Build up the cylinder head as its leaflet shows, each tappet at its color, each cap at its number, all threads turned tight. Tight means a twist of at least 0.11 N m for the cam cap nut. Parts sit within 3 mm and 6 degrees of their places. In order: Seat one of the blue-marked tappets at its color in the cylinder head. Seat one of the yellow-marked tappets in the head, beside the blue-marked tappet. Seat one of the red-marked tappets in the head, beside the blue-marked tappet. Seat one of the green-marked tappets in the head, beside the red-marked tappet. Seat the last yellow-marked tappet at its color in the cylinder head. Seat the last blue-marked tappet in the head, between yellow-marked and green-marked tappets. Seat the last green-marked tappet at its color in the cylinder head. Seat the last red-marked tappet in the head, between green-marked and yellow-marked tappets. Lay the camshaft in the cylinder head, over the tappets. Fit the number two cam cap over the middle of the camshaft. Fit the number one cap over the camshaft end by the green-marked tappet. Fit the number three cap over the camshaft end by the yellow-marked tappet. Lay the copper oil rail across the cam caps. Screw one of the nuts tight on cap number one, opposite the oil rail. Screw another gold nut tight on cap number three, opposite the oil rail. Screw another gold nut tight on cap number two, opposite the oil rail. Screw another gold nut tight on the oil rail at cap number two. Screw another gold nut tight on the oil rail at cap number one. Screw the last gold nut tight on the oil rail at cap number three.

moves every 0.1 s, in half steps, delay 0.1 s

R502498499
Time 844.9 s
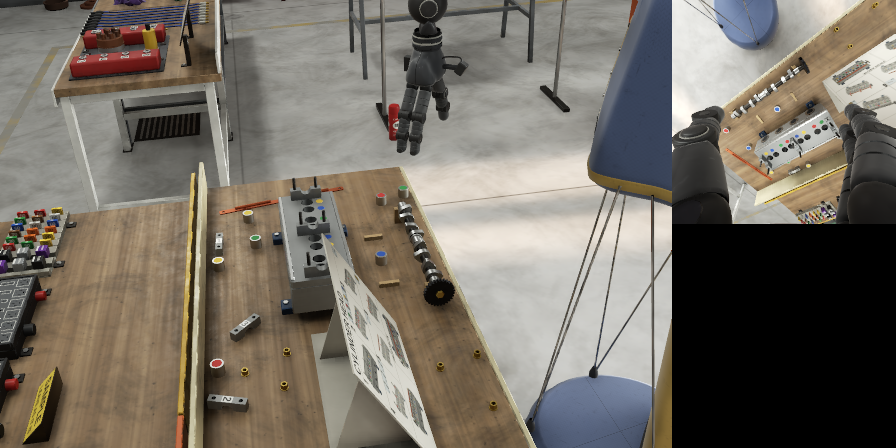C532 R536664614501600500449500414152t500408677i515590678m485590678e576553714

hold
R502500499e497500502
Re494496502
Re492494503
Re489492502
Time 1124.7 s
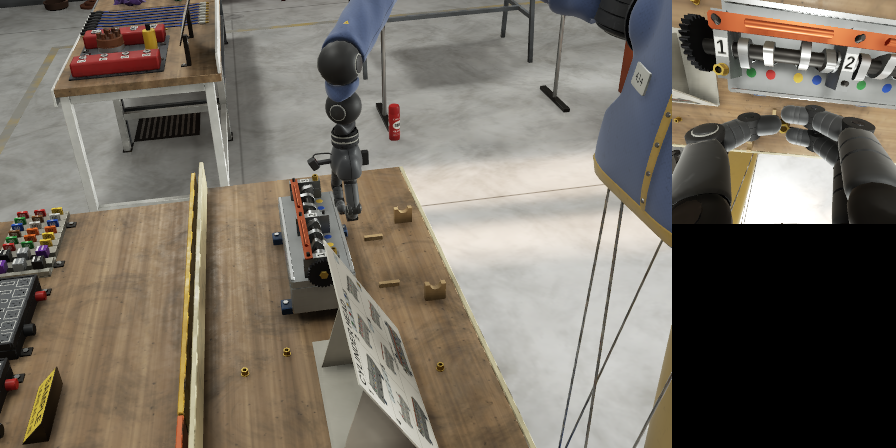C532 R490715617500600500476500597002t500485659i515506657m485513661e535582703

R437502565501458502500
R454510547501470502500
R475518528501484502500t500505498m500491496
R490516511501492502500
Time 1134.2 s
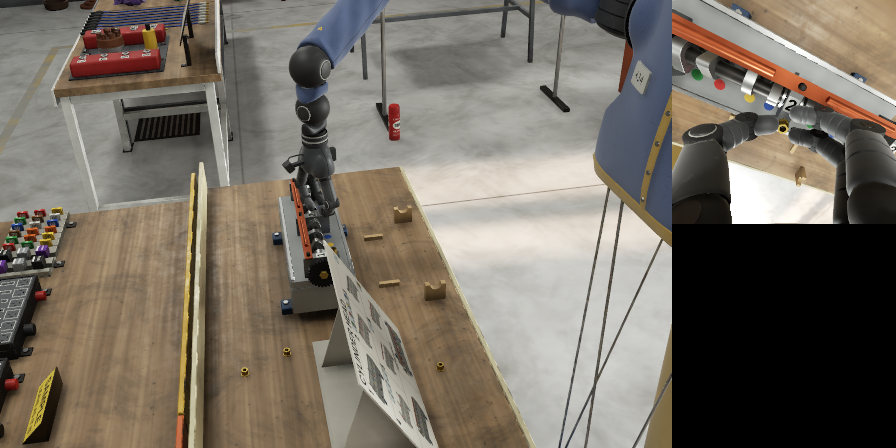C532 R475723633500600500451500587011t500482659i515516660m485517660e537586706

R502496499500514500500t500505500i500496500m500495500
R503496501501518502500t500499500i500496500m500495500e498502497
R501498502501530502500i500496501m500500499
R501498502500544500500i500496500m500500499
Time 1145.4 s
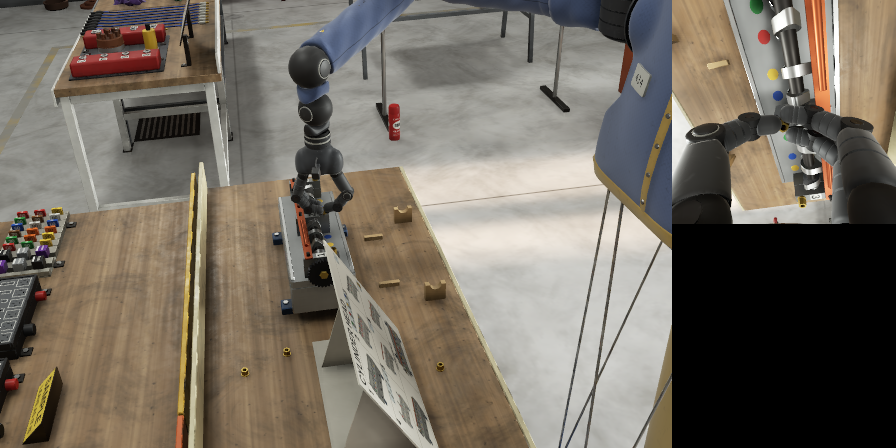C532 R476723632500600500403500523001t500485659i515505658m485513661e541606711

hold
hold
hold
R502498496500478500500t500504498m500494497
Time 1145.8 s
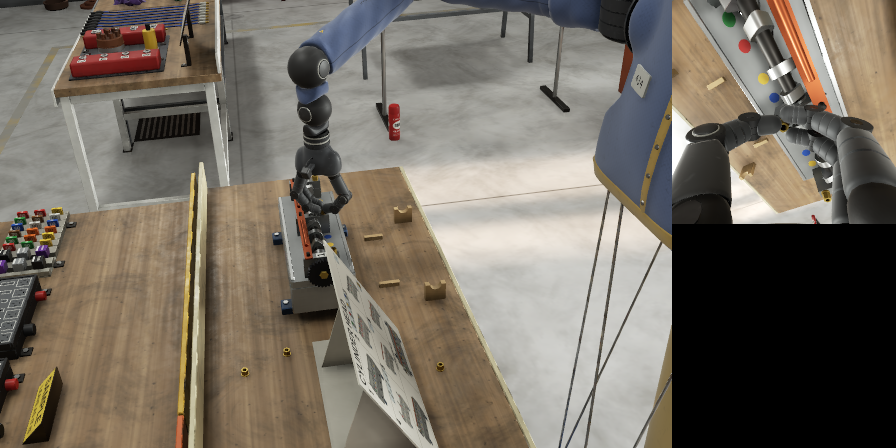C532 R476723632500600501408500540001t500485659i515504658m485513661e541605710

R504498495500454500500t500501500m500499500
R507498496500428500500t500499500i500502500m500501500
R508498497500410500500t500497500i500503500m500503500e501494502
R509498499500404500500t500495500i500505500m500504500e501490502
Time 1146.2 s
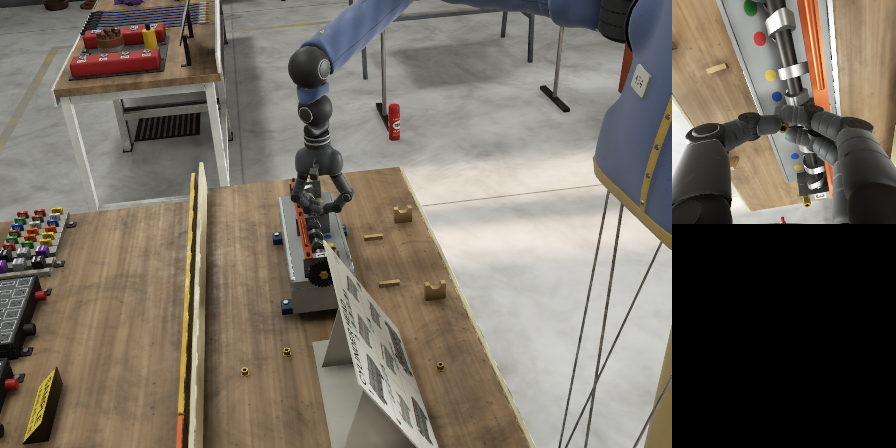C532 R476723631500600501401500510001t500485659i515505658m485513661e541605711

R509496499500402500500m500504500e501490502
R510496501500404500500t500499500i500507502m500502500e502492503
R509496503502404499500i500507502m500500499e501492502
R508496505502404499500e499494503
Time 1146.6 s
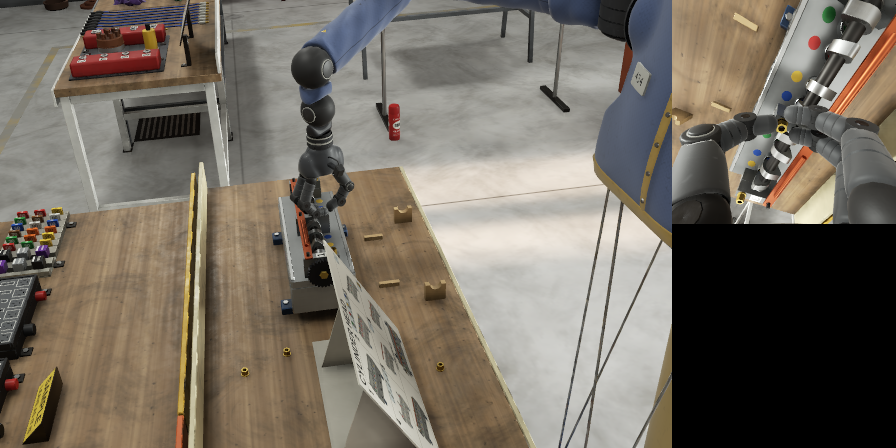C532 R478723632499600500419500442010t500481659i515510658m485517661e542603711

R507496503499404498500i500503501m500499499e505496504
R508498505499404498500t500501500
R503496505500404500500e503492501
R503496505502404499500
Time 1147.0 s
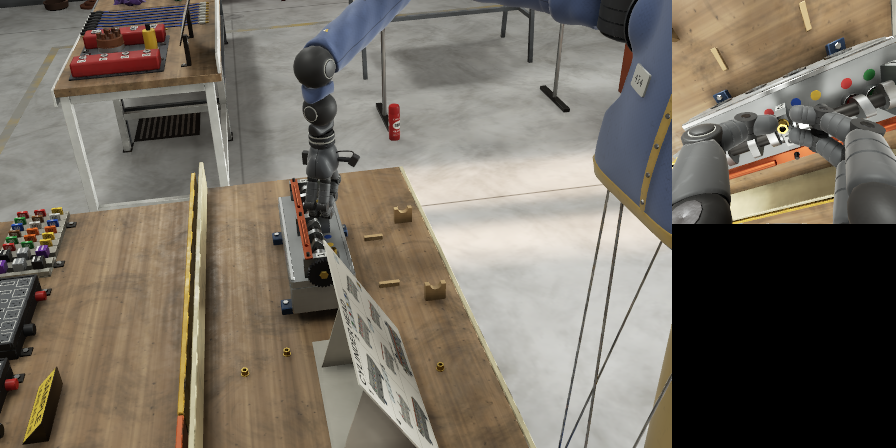C532 R479723633500600500478500403012t500482659i515515660m485517660e543601712

R501496504502404499500
R501498504500406500500e502490503
R501496504500408500500
R501496504500408500500
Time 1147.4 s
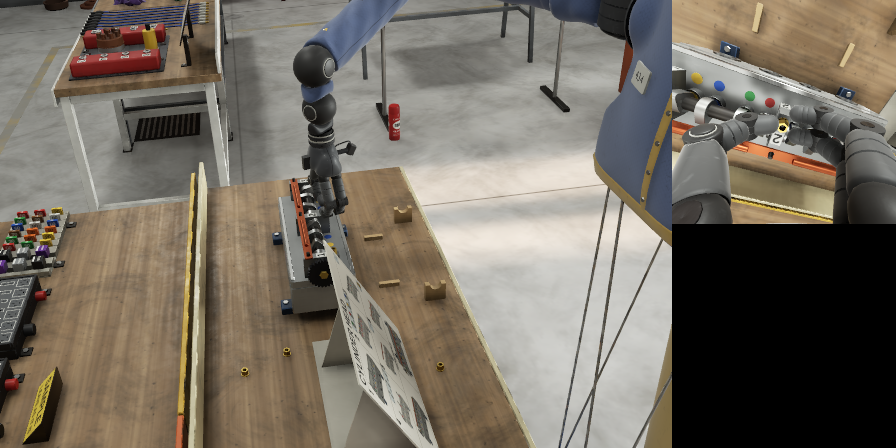C532 R478723634500600500548500412011t500482659i515516660m485517660e543598712

R498498504500408500500
R497496502500408500500e498492497
R496496501503404501500
R496496501503404501500e493488493
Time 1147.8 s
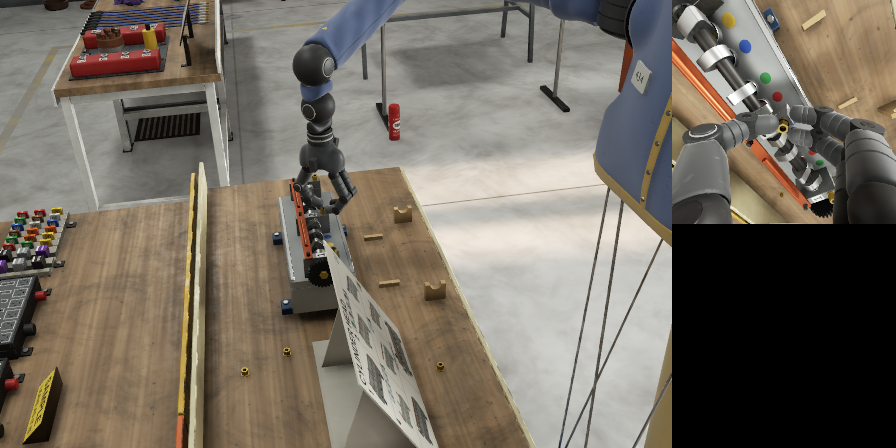C532 R478723635500600500593500463011t500482659i515516660m485517660e543596712

R496494498500404500500
R495496496500404500500
R498498497502404499500e492490491
R497496495502404499500
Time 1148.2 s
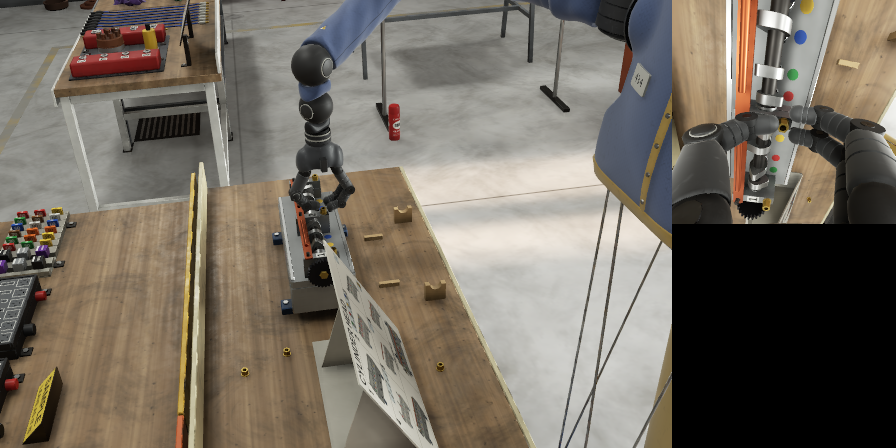C532 R476723636500600500594500534011t500482659i515516660m485517660e541594711

R496496493500404500500e491488489
R496496493500404500500e493484493
R500498493500404500500e491488489
R500498493502404499500
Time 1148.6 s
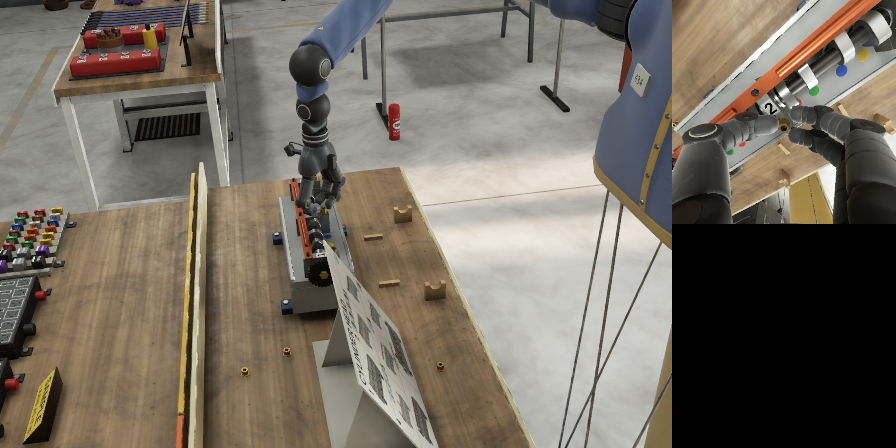C532 R475723635500600500548500588011t500482659i515516660m485517660e539590708

R500496493502402499500
R502496492500404500500e495488492
R505496492500408500500
R503496493500440500500
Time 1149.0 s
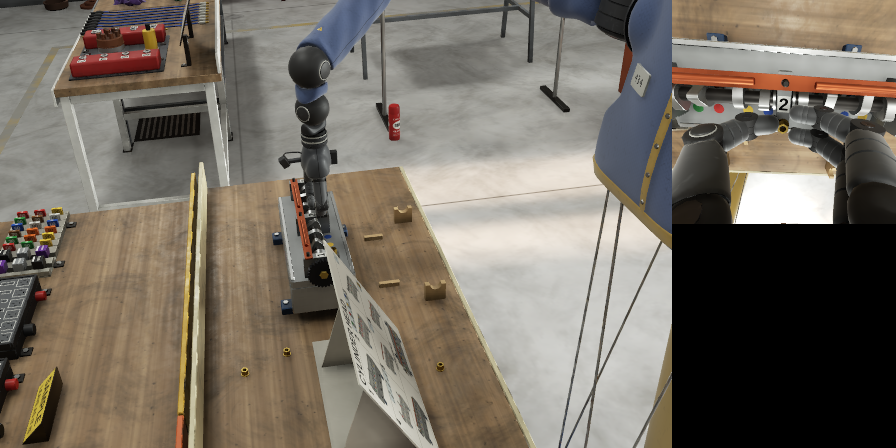C532 R475723633500600501477499597011t500482659i515516660m485517660e538587706

R504496495500478500500
R503498498500496500500
hold
hold
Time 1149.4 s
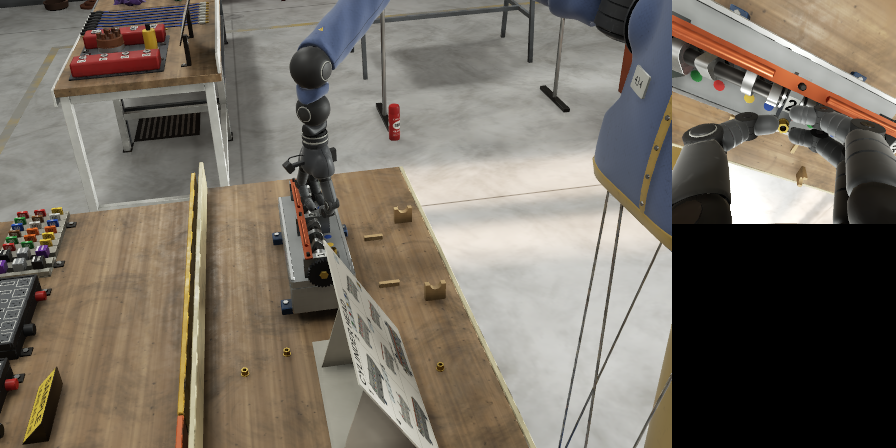C532 R475723633499600500452499588011t500482659i515516660m485517660e537586706

R503496498500506500500t500504500i500497501m500497500
R502496499500510500500t500505500i500496501m500495500
R502496499500512500500t500505500i500495500m500495500
R503496501500518500500t500500499i500494500m500495500
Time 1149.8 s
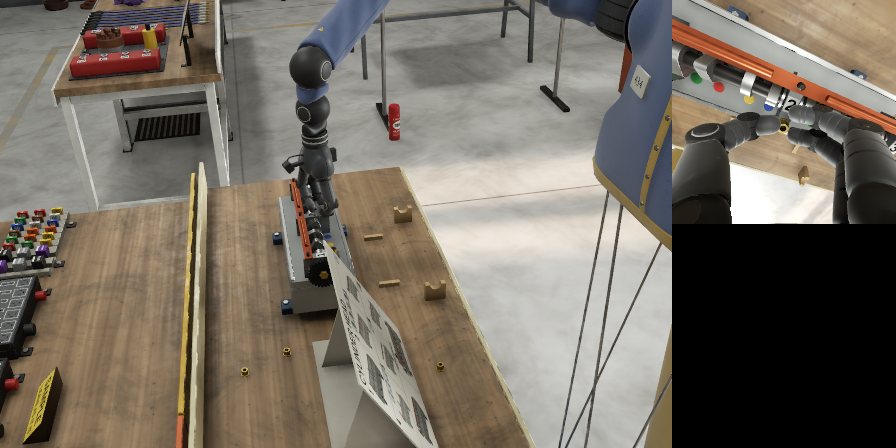C532 R475723633500600500455500589006t500485659i515514661m485514660e537586706

R502498503500530500500t500499499i500494500m500500499
R502498503500544500500t500503497i500499499m500497498e499506503
R502496503500568500500t500507496i500499497m500496497
R502496503501588502500t500509496i500498497m500494498
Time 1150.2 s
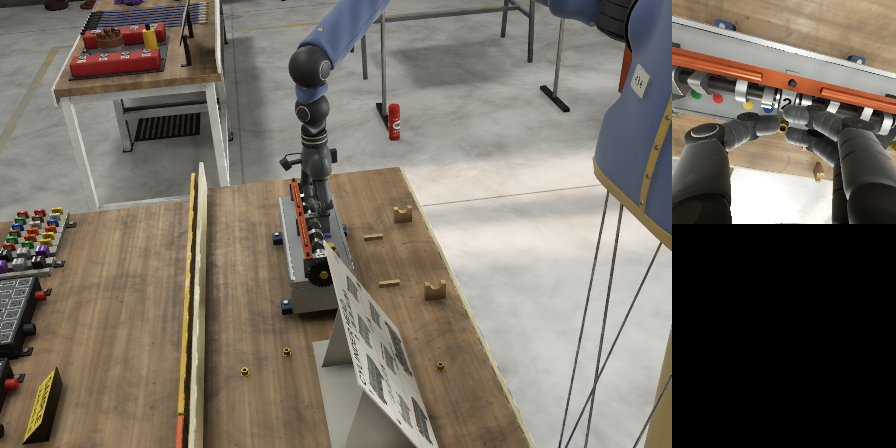C532 R475723633500600500476500597003t500484659i515508660m485513660e538587706

R506500506501596502500t500508496m500494497
R507500507499598503500e508518509
R509500506498598501500e510514508
R510500505500598500500e507518507
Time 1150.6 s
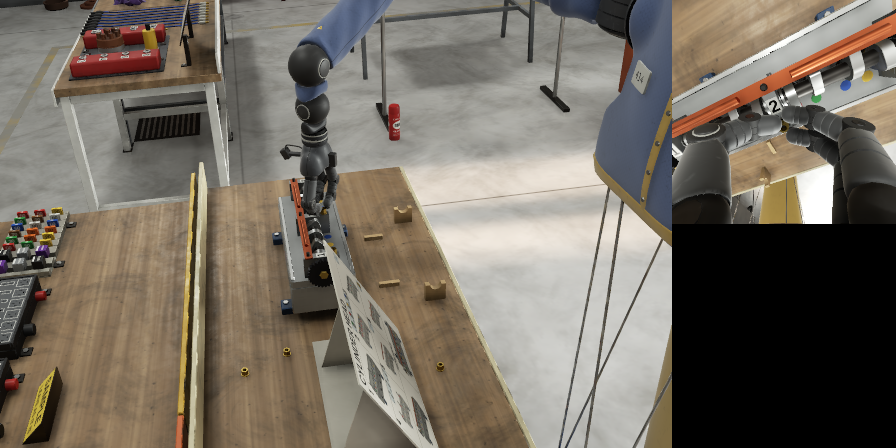C532 R475722635500600500543500590002t500486659i515506658m485514660e539590708

R511500502500596500500e507518507
R510500501500594500500
R512498500501594502500
R511500498501594502500
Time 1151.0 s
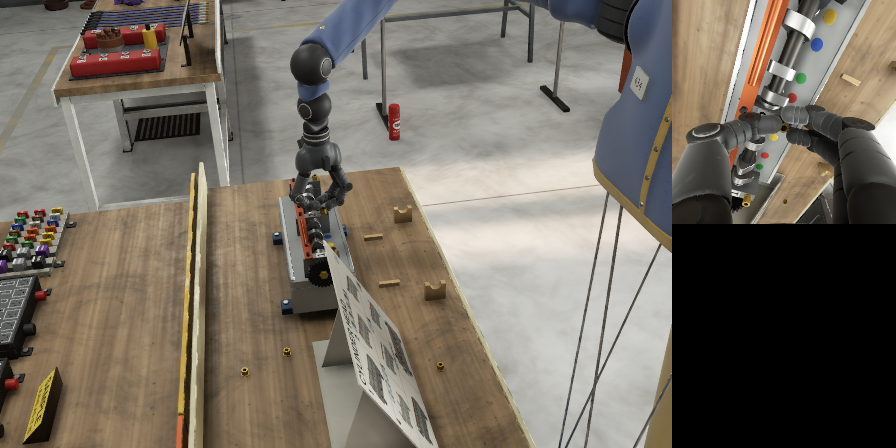C532 R476723636500600500592500538001t500486659i515506657m485514660e541593710

R512500497500594500500e503514505
R511498495500594500500e501510502
R510500493500594500500e502512503
R509498492498594501500e503516505
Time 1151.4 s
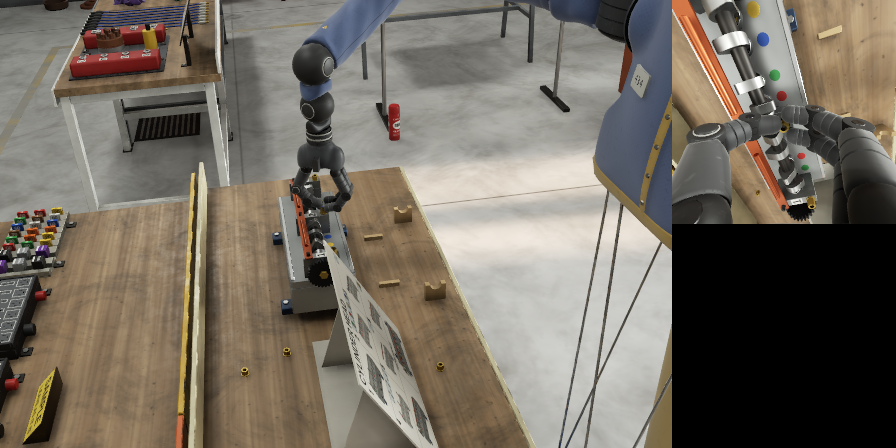C532 R477723636500600500595500469001t500486659i515506657m485514660e542596711

R509498492500594500500
R508500490500594500500t500508496i500499500m500492497
R507500488501594502500
R504500488500596500500e496510498
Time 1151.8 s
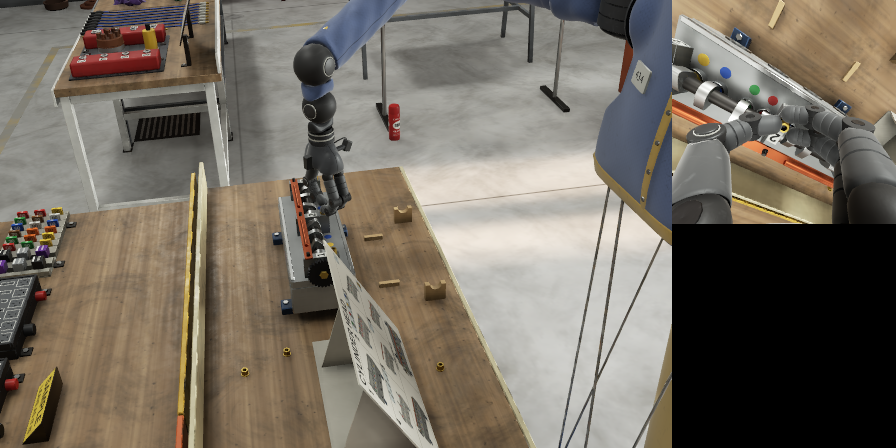C532 R479723635500600500552500414001t500486659i515506657m485514660e543599712

R502500489500594500500e494508499
R501500490498594501500e497512499
R500500488498594501500e497514499
R498500489500596500500e498514497
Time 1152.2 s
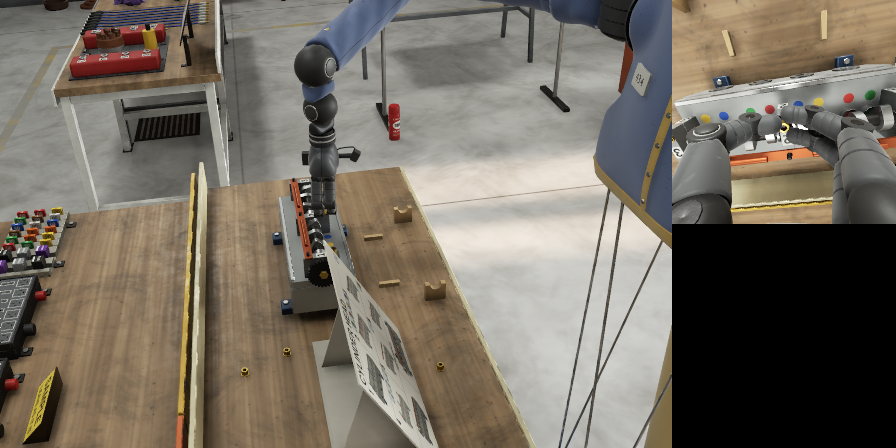C532 R479723633500600500483500401001t500486659i515505657m485514660e543601712

R496500491500594500500e492514495
R495500492500594500500e496512498
R494498494499596503500e499512498
R494498494498594501500e500514500
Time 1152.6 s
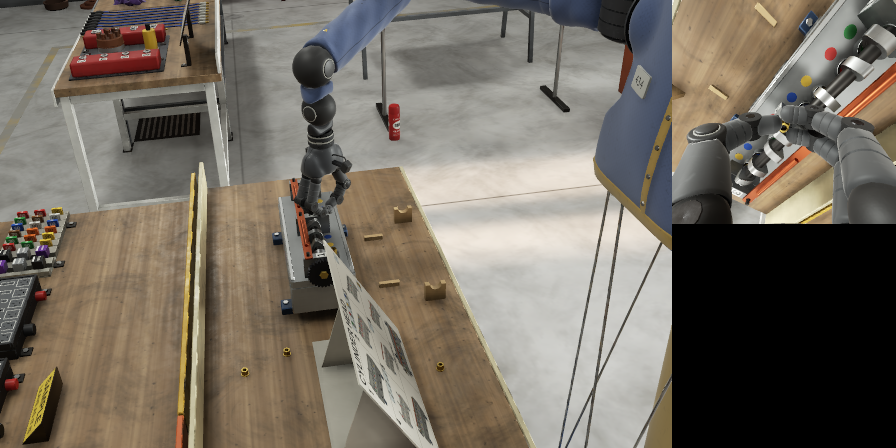C532 R478723632500600500422500437001t500486659i515505657m485514660e542603711

R493500497498594501500e495510496
R493500497500596500500
R494500499501598502500
R496500501499580503500
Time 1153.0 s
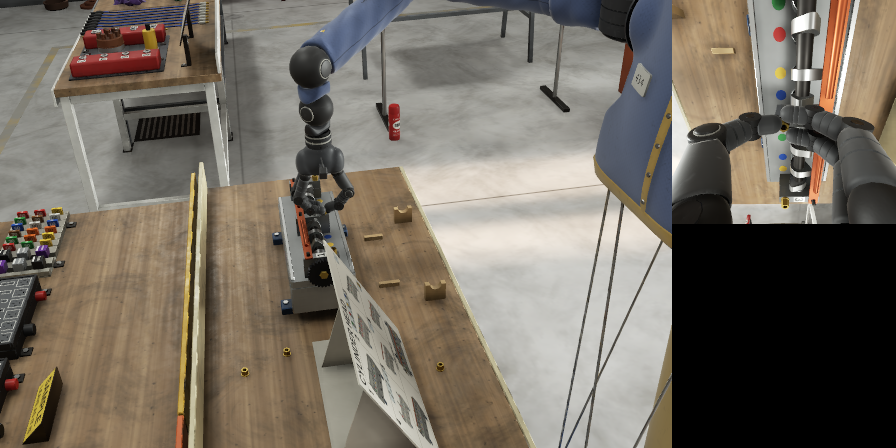C532 R477723632500600501400500504001t500486660i515505657m485514661e541605710

R497500499498540501500
hold
hold
R502500499501478502500t500507496i500499500m500493497e500496500
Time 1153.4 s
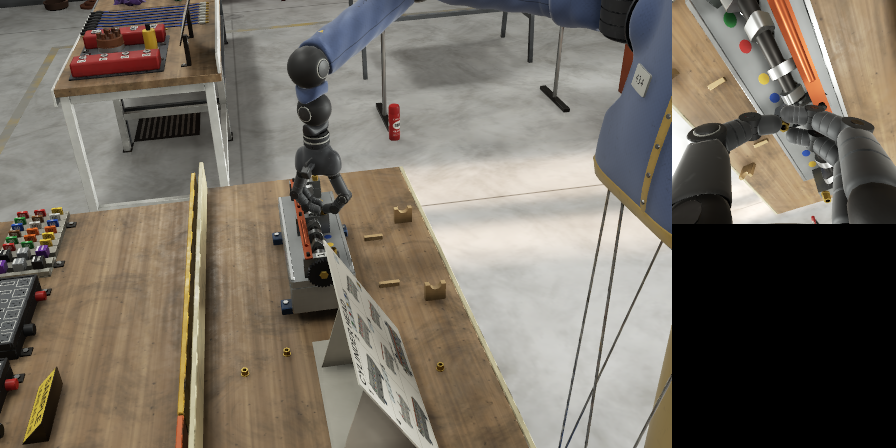C532 R476723632500600500408500540001t500486660i515505657m485514661e542607711

R503500498500454500500t500503499m500497499
R506500498500428500500t500499500i500501500m500501500
R508500497500410500500t500498500i500503500m500502500e501492502
R509498499500402500500t500496500i500504500m500504500e501488502
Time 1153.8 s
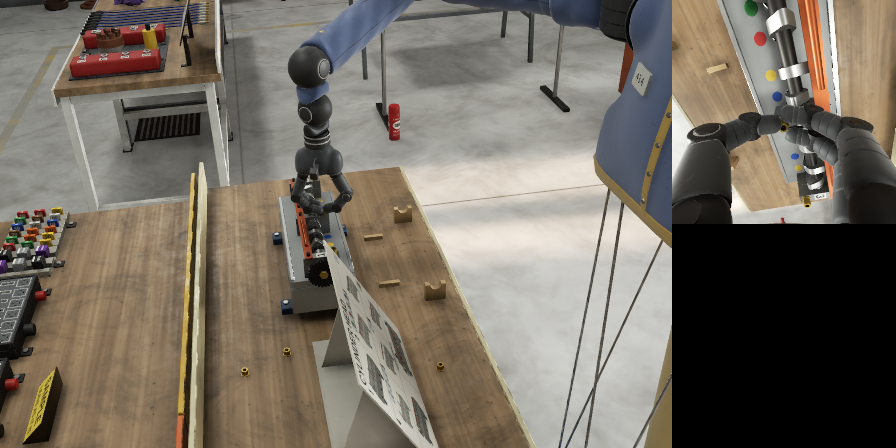C532 R476723631500600500401500510001t500485660i515505657m485513661e542606711

R509496499500402500500t500496500i500505500m500505500e501490502
R510494501502404499500t500496500m500502500e500490500
R511496502502404499500t500498500e501494502
R508496502500404500500t500500499i500505501e503496505
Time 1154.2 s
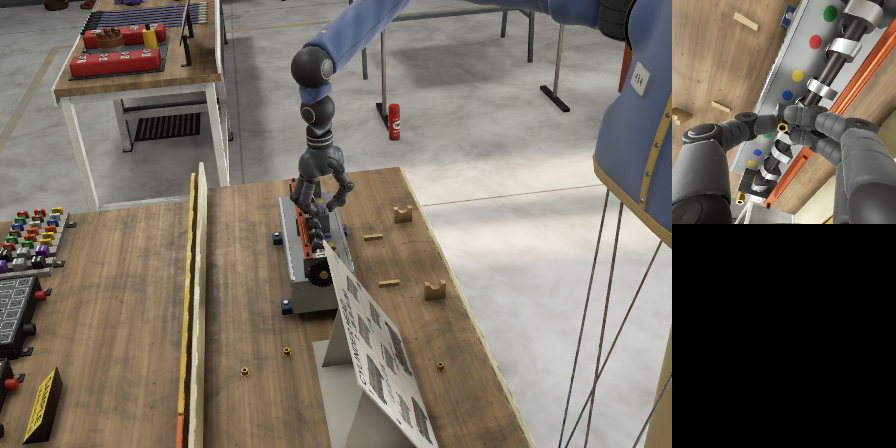C532 R478723632500600500419500441010t500481660i515510657m485518661e542603711

R505496504500404500500t500501499i500505502m500499500
R506498506502404499500t500502499e501494502
R506500506502404499500i500503502e500488500
R502496503500402500500
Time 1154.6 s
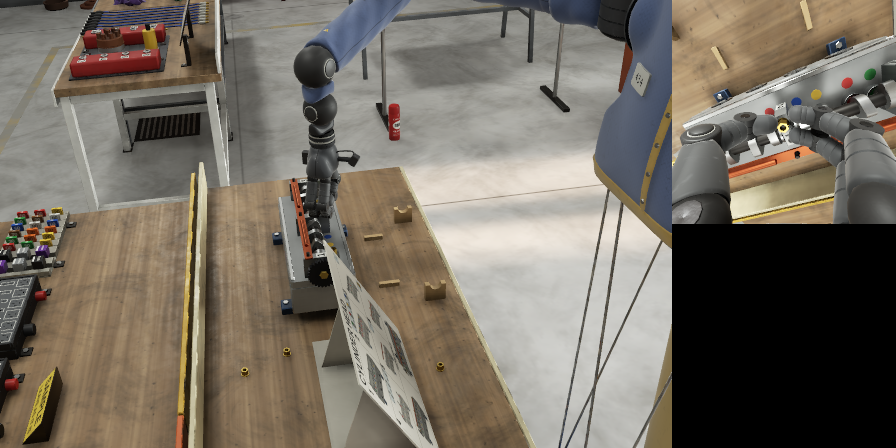C532 R479723633500600501478500402012t500481659i515514659m485517661e543601712

R501496504500404500500
R502496506502406499500
R501496504502408499500e497492495
R499496503502408499500
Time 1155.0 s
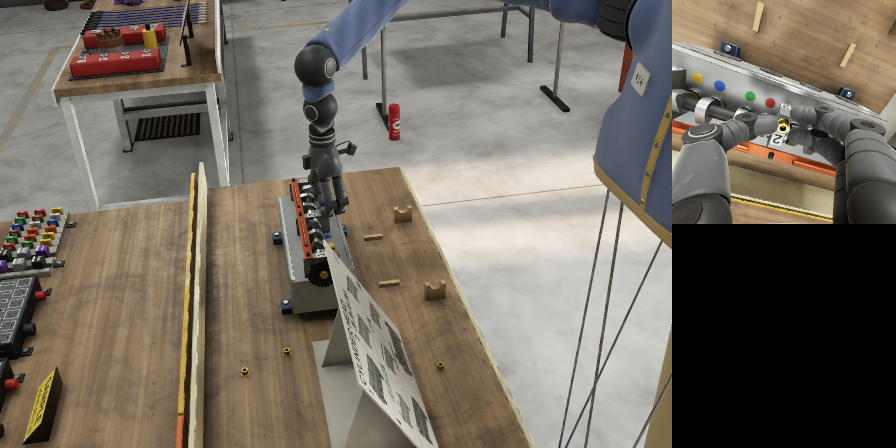C532 R479723635500600500548501412012t500482659i515516660m485517661e543599712

R497496502500408500500e499490498
R495494503500406500500
R497498502502406499500
R497500499502404499500e494492494
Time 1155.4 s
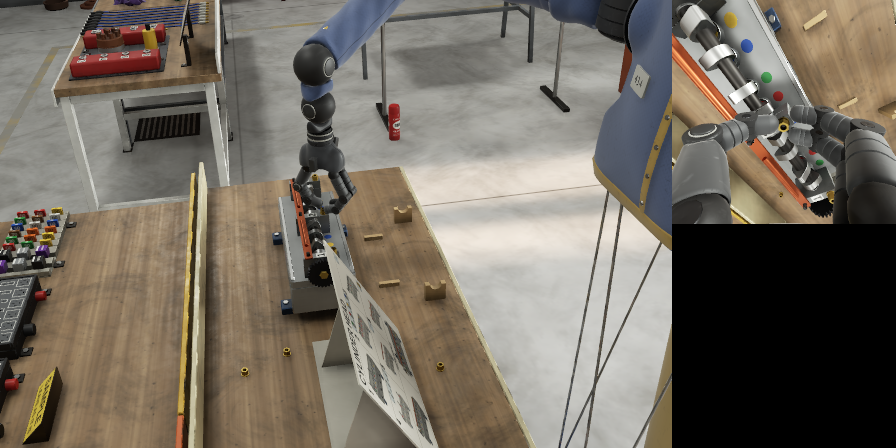C532 R477723636500600500593501464012t500482659i515516660m485517661e543596712

R496496498500404500500
R496494498500404500500
R496496498502402499500e492488491
R497498495502402499500
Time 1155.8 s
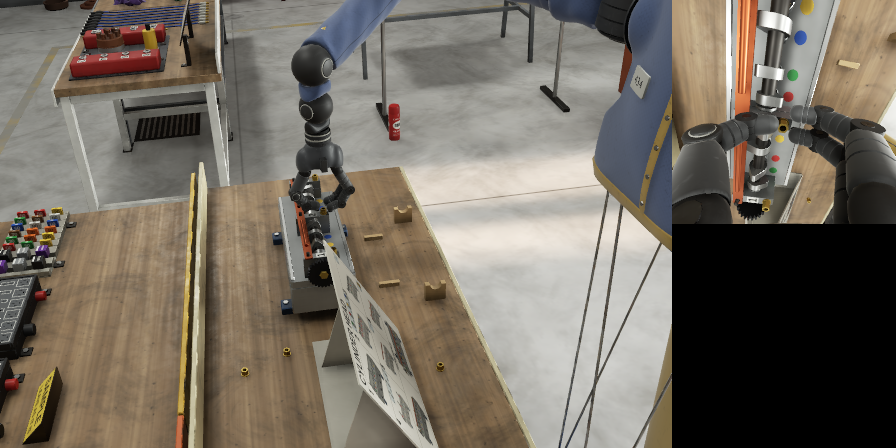C532 R476723636500600500594500534012t500482659i515516660m485517661e542594711

R496496493500404500500e491486489
R497496492500406500500e492486491
R497496492500404500500e491488489
R500498493500404500500e491490489
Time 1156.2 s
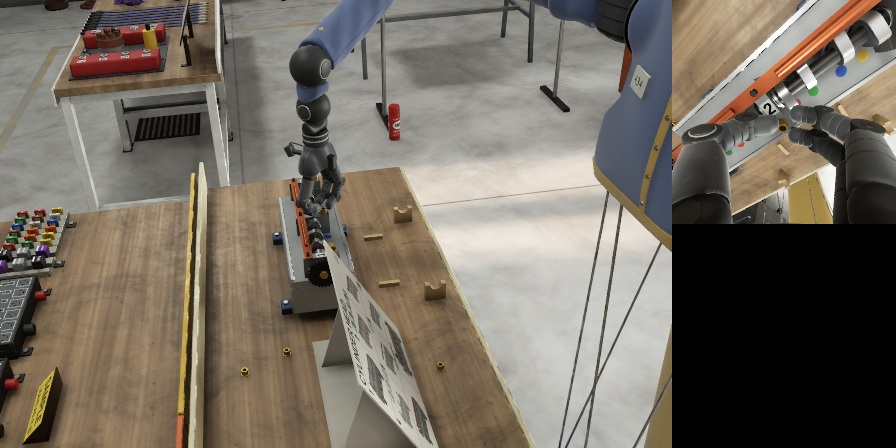C532 R475723635500600500547500588012t500482659i515516660m485517661e539590708

R502496492500404500500
R503496491502402499500
R505498492502408499500
R503496493500440500500
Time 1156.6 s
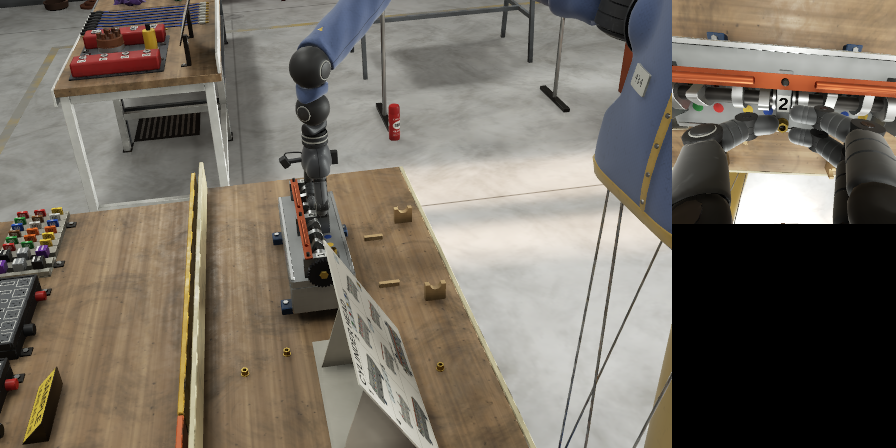C532 R475723633500600501476499597012t500482659i515516660m485517661e538587706

Re498494497
hold
hold
R502496499500504500500t500503500i500497500m500496500
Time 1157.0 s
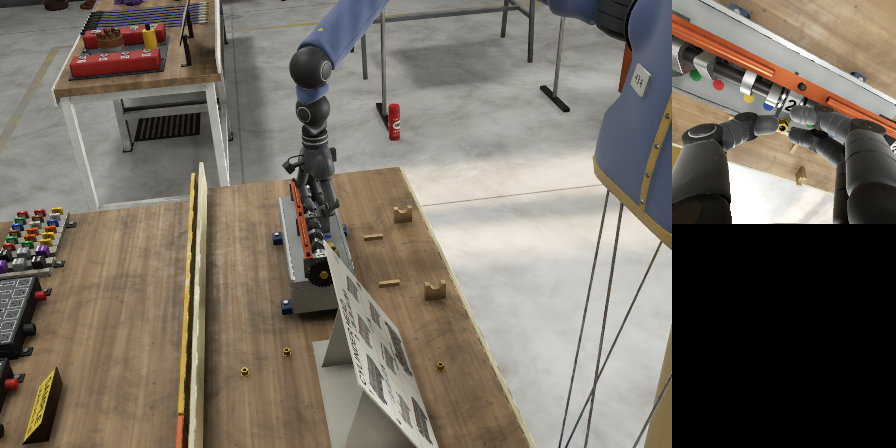C532 R475723633500600500452500587012t500482659i515516660m485517661e537586705

R502496499500506500500t500505500i500495500m500494500
R502498499500510500500t500505500i500495500
R503498501500516500500t500499500i500495500m500494500
R503498501500526500500i500495500m500499499
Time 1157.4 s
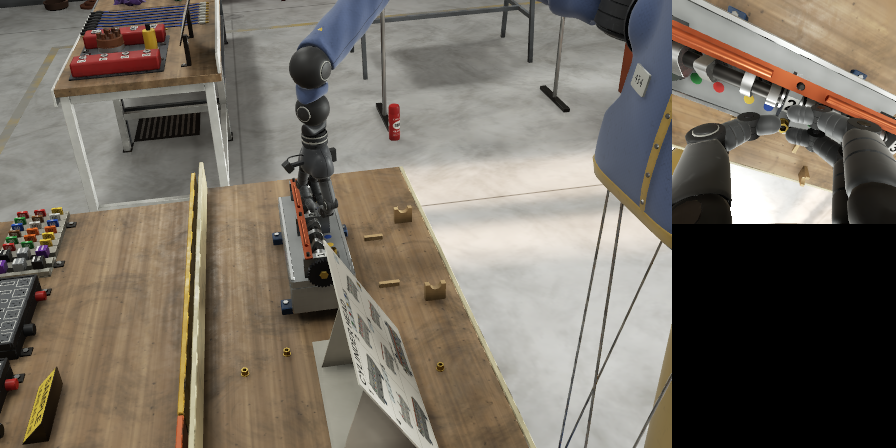C532 R475723633500600500455500590005t500485659i515512660m485513661e537586705

R502498503500538500500t500502498i500499499m500498498
R502498503501562502500t500506497i500499498m500496497
R502496503501586502500e505516508
R503498505498596501500t500506497i500499499m500495498
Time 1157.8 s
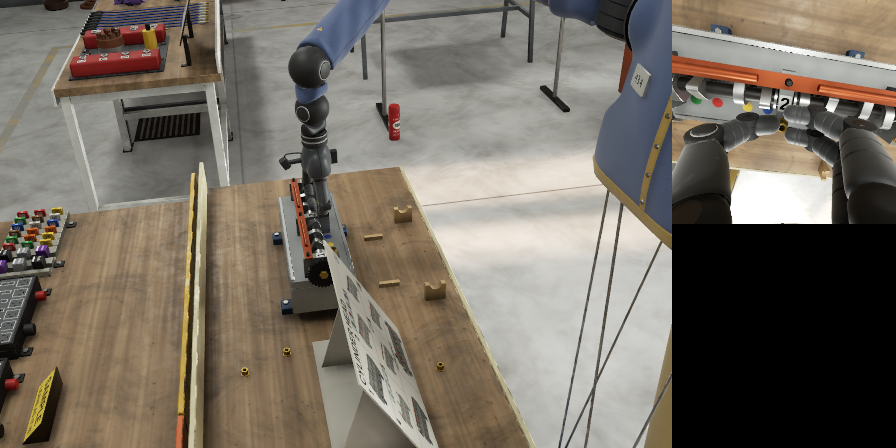C532 R475723634500600500485500599004t500484659i515509659m485512660e538588707

R506498506498598501500t500506496i500498499m500494497
R506498506500598500500t500507496e504516507
R508498505500598500500i500498499m500493497e505512504
R508498502501598502500e507514507
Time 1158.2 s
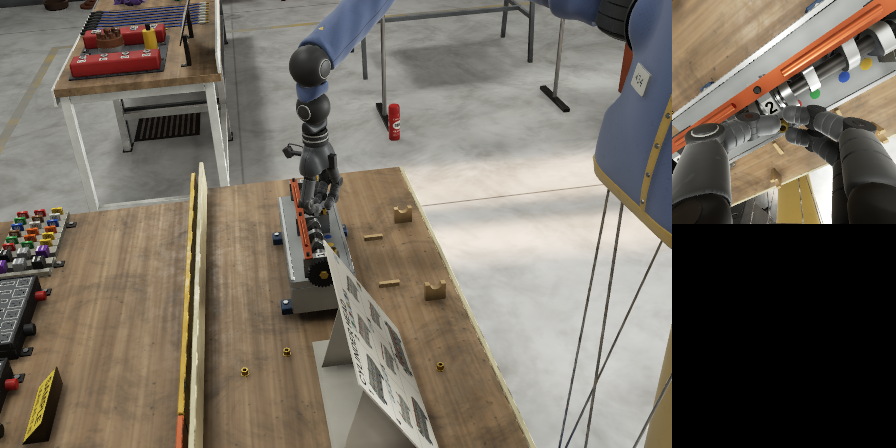C532 R475723635500600500555500584003t500485659i515507658m485513661e540591709

R509496503501596502500t500508496i500498499m500491496
R510498501500594500500
R509498499500594500500e503514505
R511498498500594500500e501510502
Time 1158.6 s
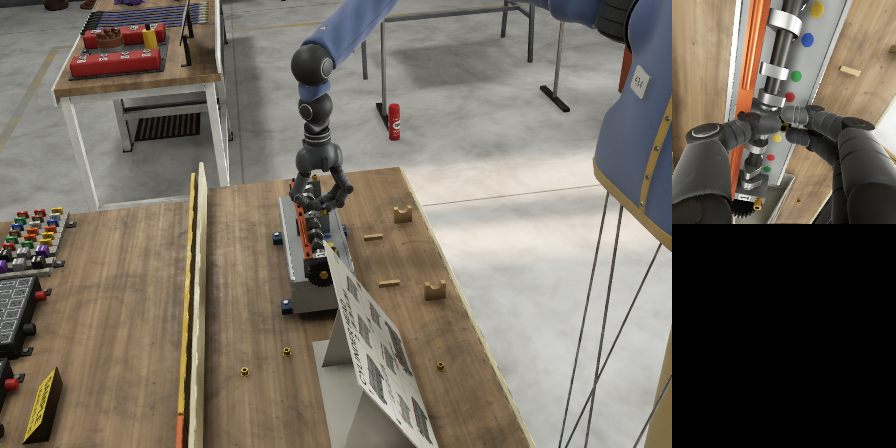C532 R476723636500600500597500526001t500485659i515505657m485513661e542594711

R509498496501594502500e503512505
R509498496501594502500e503514505
R508498495498594501500e505516504
R507498493498592501500e502514503
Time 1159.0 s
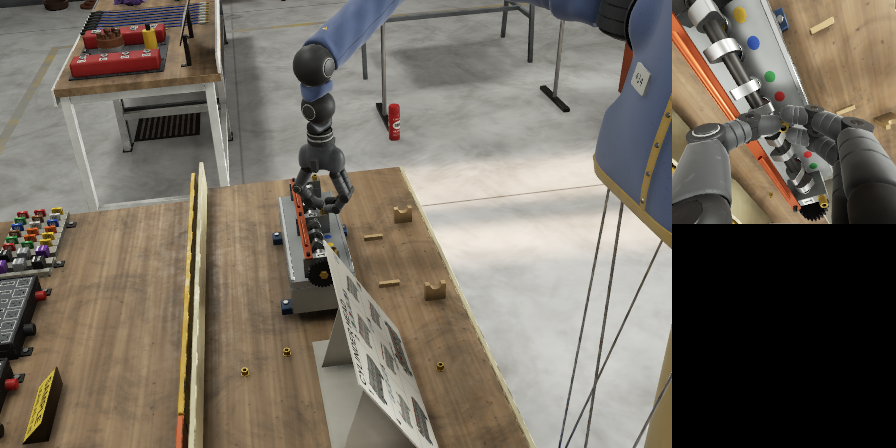C532 R478723636500600501590501457001t500485659i515505657m485513661e542596712

R507498493500594500500e501516502
R506500491500594500500e497512495
R505498490500594500500e499516498
R503498491500594500500e497512499
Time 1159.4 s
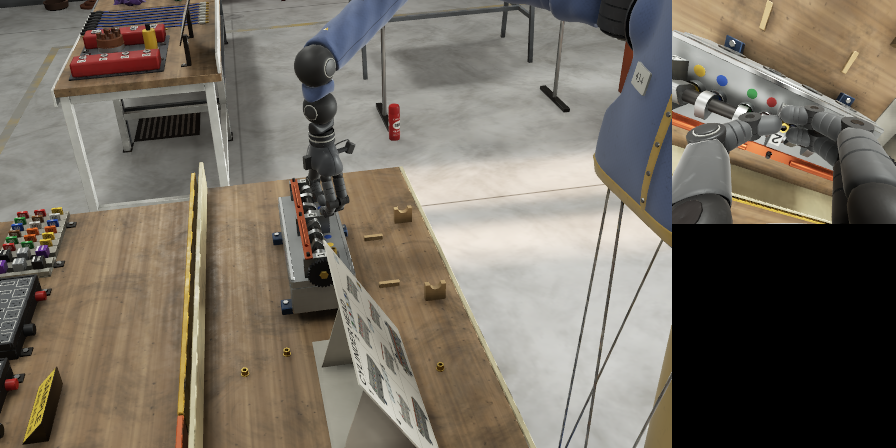C532 R479723635500600500541501409001t500486659i515505657m485514661e543599712

R501498490498594501500e500512500
R501498490498594501500
R500498493500580500500
R499498496500544500500
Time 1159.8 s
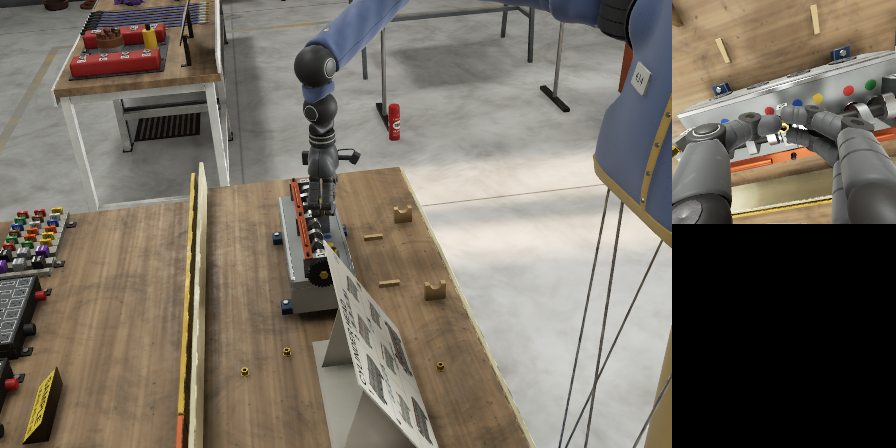C532 R479723633500600500471500404001t500486659i515505657m485514661e543601712

hold
hold
R501498497500510500500
R499498496500522500500t500512493i500496498m500486493
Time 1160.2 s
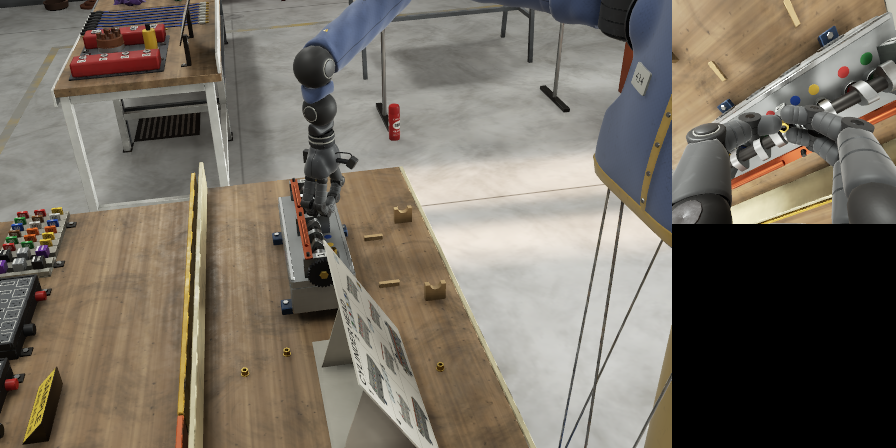C532 R479723633500600500453500412001t500486659i515505657m485514661e543602712

R499498496501528502500t500516489i500492496m500482490
R499498496501528502500t500517489
R499498496500530500500
R499498496500530500500m500481490
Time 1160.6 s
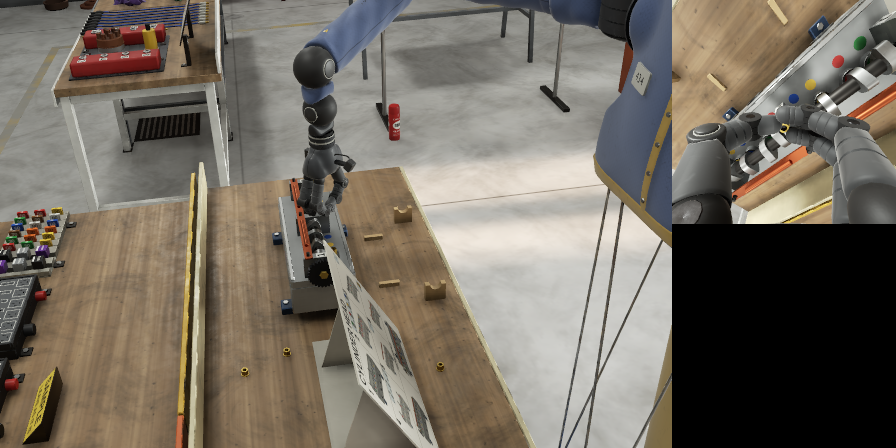C532 R478723632499600501437500422000t500486659i515500655m485514661e542603711

R498498497500530500500
R498498497498530501500e497498499
R498498497498528501500
R499498498500524500500
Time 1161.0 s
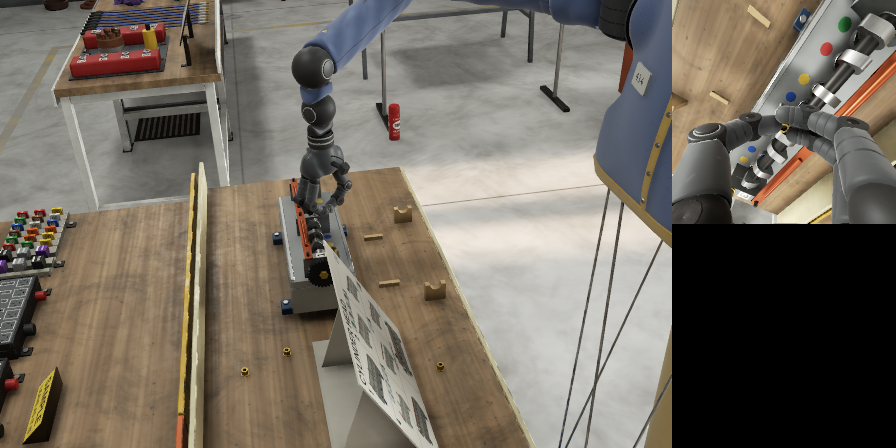C532 R478723632500600501421500439000t500486659i515500655m485514661e542603711

R499498498500522500500
R498498497500522500500
R499498498500524500500
R499498498500524500500
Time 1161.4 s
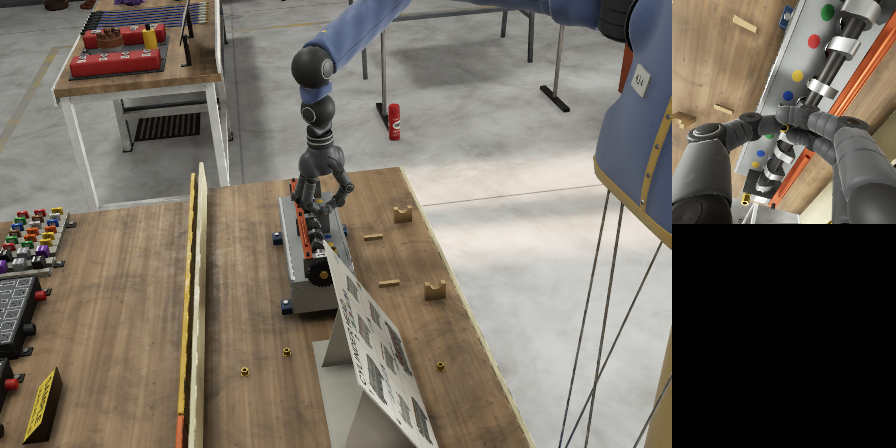C532 R478723632500600500411500454000t500486659i515500655m485514662e542604711

R499498498501522502500
R499498498501522502500
R499498498498518501500
R503496498500494500500
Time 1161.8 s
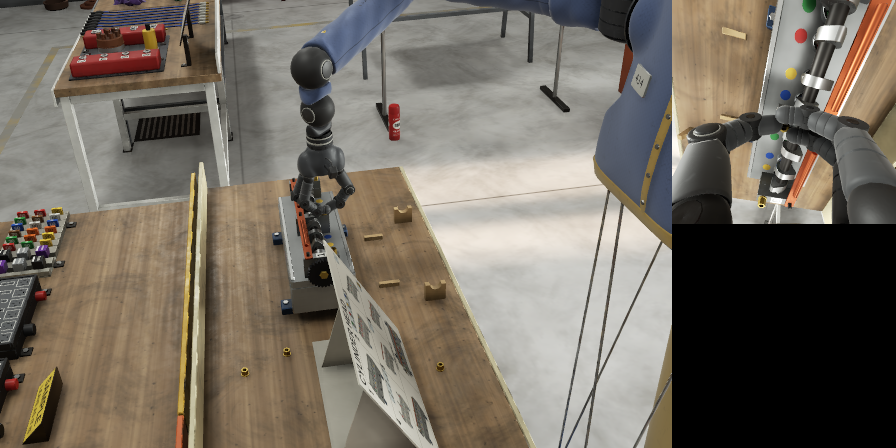C532 R477723632500600501404500471000t500486659i515500655m485514662e541605711

hold
hold
hold
hold
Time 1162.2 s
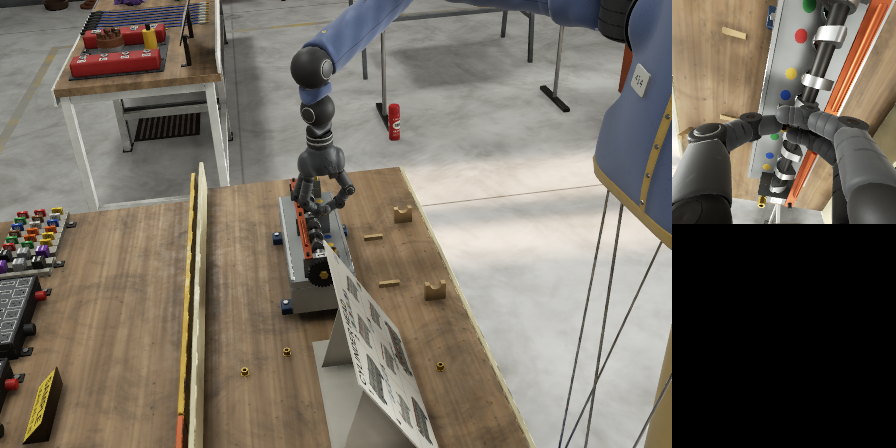C532 R478723632500600501405500469000t500487659i515500655m485514662e542605711

R502498499500512500500t500517488i500496498m500480489e496488498
R501498497500522500500e494478494
R502498499500516500500
R502498499
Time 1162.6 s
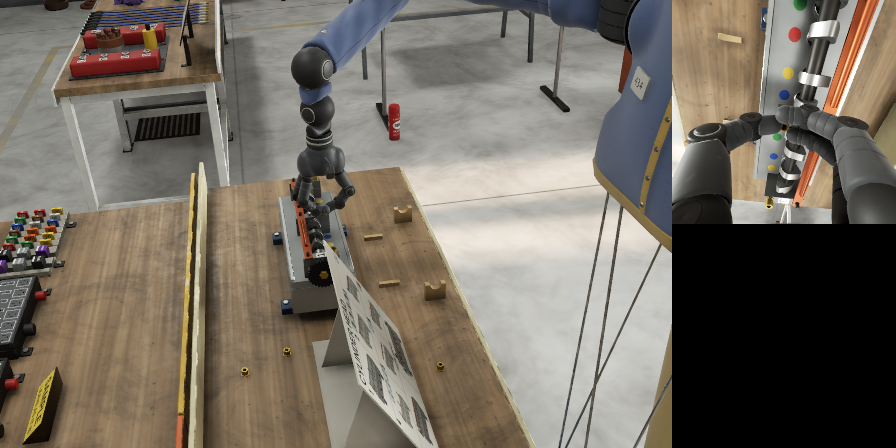C532 R477723632500600501402500478000t500487660i515500655m485514662e541602710

hold
hold
R502498499500514500500
R499498498500526500500
R500498500500520500500
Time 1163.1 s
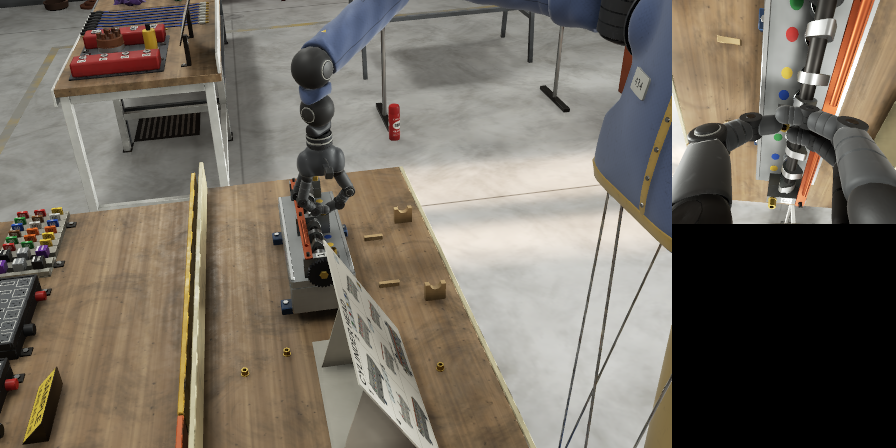C532 R477723632500600501402500482000t500487659i515500655m485514662e541602710

R502498499
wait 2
R502496499t500509495i500498499m500489495
R502494499t500501500i500499500m500499500
R502492499t500498500i500502500m500501500
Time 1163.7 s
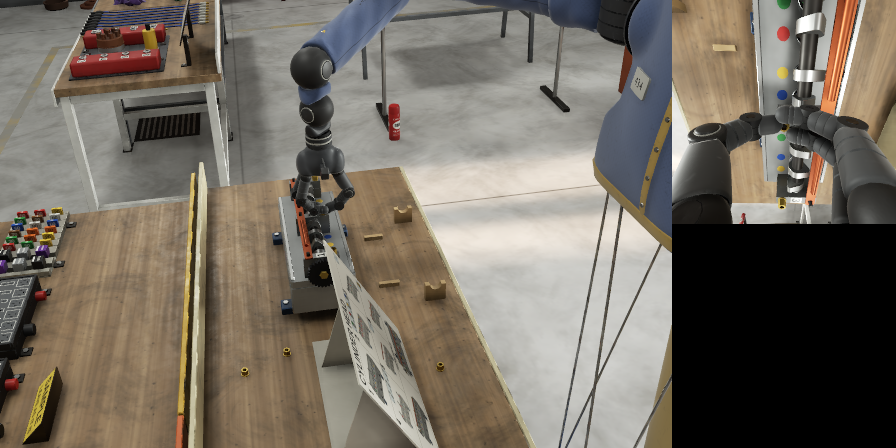C532 R477723632500600501400500490000t500487660i515500656m485514662e541602710

R502492499t500497500i500503500m500503500
R503492498t500496500i500504500m500505500
Rt500495499i500513502m500505499
Rt500497499i500513503m500502499
